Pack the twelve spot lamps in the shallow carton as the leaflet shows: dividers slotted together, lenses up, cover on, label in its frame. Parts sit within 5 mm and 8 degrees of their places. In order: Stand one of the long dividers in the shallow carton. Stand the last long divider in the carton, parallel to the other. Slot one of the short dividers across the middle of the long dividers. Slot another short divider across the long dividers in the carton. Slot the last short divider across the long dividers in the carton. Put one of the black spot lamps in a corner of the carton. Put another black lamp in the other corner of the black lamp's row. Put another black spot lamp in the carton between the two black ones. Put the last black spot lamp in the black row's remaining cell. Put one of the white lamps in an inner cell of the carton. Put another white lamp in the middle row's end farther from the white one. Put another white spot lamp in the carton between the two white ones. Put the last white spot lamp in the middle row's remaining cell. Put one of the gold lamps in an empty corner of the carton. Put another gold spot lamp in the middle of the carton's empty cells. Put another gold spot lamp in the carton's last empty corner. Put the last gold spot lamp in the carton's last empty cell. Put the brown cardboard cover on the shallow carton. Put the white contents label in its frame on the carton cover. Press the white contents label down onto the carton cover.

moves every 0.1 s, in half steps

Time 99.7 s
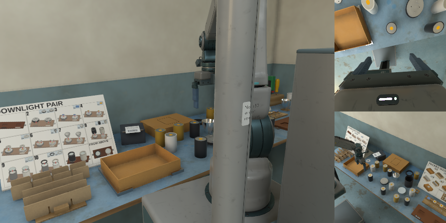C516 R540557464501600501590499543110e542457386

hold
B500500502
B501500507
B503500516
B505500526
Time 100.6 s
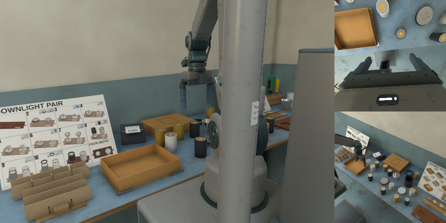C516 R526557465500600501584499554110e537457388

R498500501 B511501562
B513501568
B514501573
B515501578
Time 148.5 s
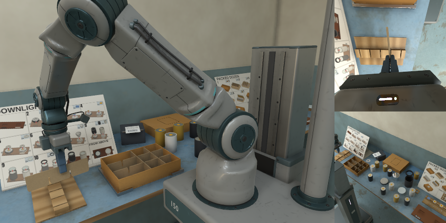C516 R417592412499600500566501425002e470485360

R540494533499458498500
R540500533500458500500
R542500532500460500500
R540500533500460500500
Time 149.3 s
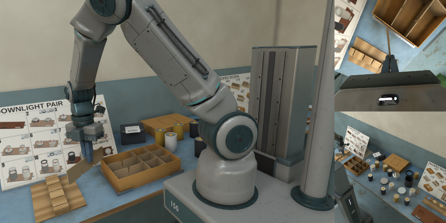C516 R433591426500600500596500472002e477476374

R540500533500460500500
R540500533500460500500
R540502533500458500500
R542502532500458500500
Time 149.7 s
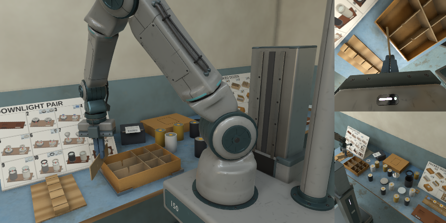C516 R441591432499600500600501501002e481473381

R542500532500460500500
R540500533500460500500
R540500533500460500500
R542502532499460498500
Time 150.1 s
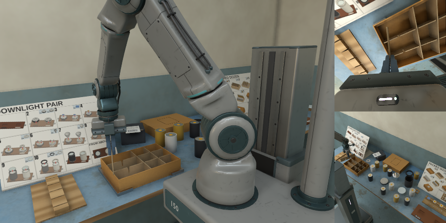C516 R450592439499600500596501529002e485470388

R540500531500460500500
R535500529500464500500
R529500524500470500500
R520500515500480500500
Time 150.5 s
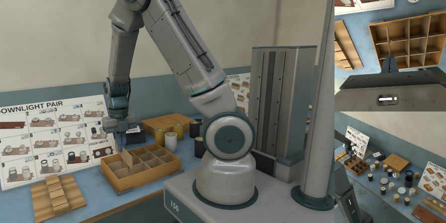C516 R457592445500600500586500552002e489469393

R508500506
R503500501
hold
hold
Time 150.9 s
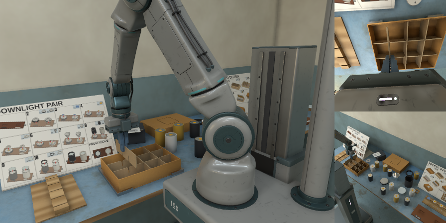C516 R458592445499600500584501555002e489469394

R494518508
R488534514501500497500
R488538514
R494528506500500500500
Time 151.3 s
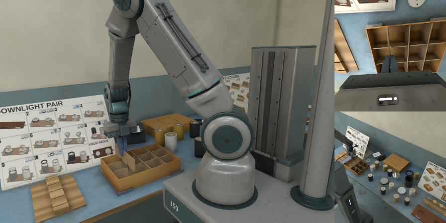C516 R456598448501600500584499555002e484472397

R500520500
R503518501
R500512500
hold
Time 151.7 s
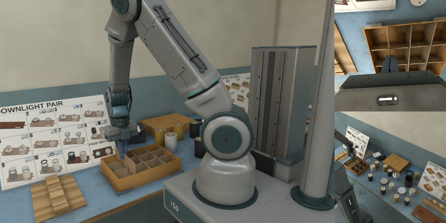C516 R456601448500600500584500555002e482474399

hold
hold
hold
R500504500
R500510500
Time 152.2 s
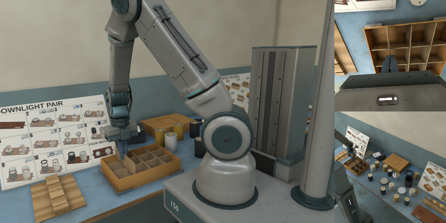C516 R456601448500600500584500555002e482474399

R500512500
R501512502
hold
hold
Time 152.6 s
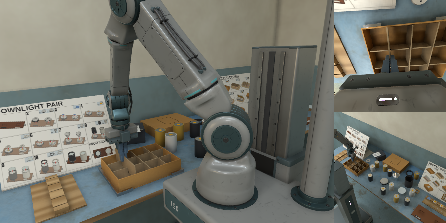C516 R456603448500600500584500555002e481475400

R499500498
hold
hold
R500506500e491506497
R500512500
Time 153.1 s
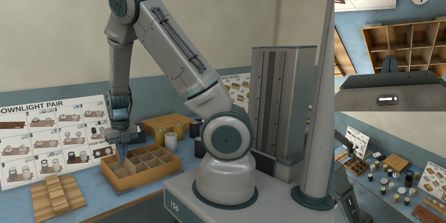C516 R456603448500600500584500555002e481475400

R500516500
R500512500
R503508501
hold
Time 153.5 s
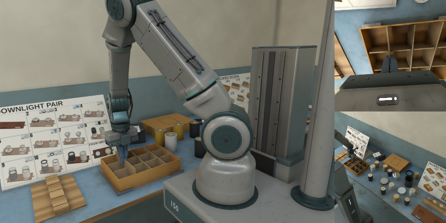C516 R456606448500600500584500555002e479476400

hold
hold
R499512498
R499524498
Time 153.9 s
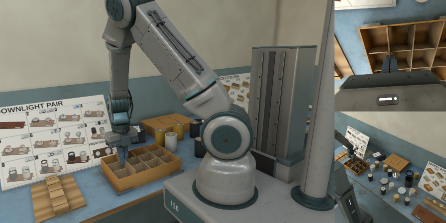C516 R456607448500600500584500555002e479477401

R500526500
R501518502
hold
hold
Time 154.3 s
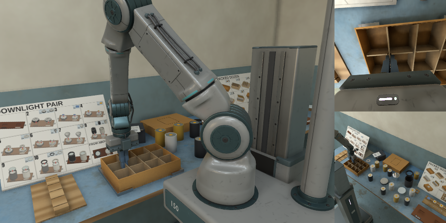C516 R456610448500600500584500555002e477479403

hold
R499504498499500498540
R499504498499500498540
R499502498499500498540
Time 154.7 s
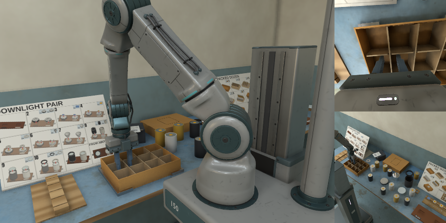C516 R456611448500600500584499555043e476479403

R500500500500500500540
R500498500500500500535
hold
R500494500
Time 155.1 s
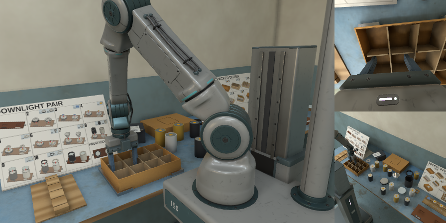C516 R456611448501600500584499555078e476479402

R500468500
R503438501
R520426508
R545434515500502500500
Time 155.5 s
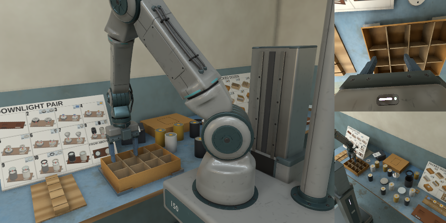C516 R459599448500600501584499555078e482474398

R574456526498506501500
R597476531498506501500
R609490536500506500500
R609492538500506500500
